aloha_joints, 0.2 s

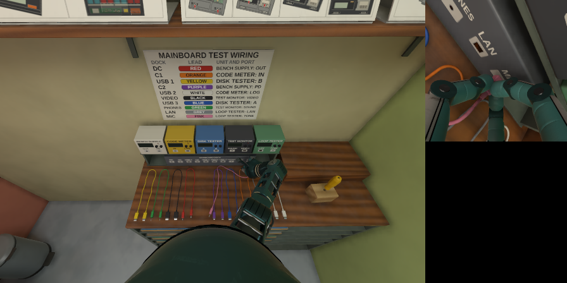R joints 34 32 48 41 -85 6, 610 -202 62, 73 0 -68, 34 -87 36, 1, tips 0 -13 152, 1 0 146, -11 6 152. Torso joints 807. Base. Head 0 50. Camera 108 0 848, 64 0 -77, 0 -100 0
[0.600, 0.567, 0.842, 0.713, -1.479, 0.107, 0.01, 0.000, -0.013, 0.152, 0.001, 0.000, 0.146, -0.011, 0.006, 0.152, 0.807, 0.000, 0.000, 0.000, 0.001, 0.873]

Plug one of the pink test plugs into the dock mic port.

[0.601, 0.563, 0.851, 0.712, -1.486, 0.110, 0.00, 0.000, -0.007, 0.149, -0.001, 0.000, 0.145, -0.003, 0.002, 0.147, 0.807, 0.000, 0.000, 0.000, 0.000, 0.871]
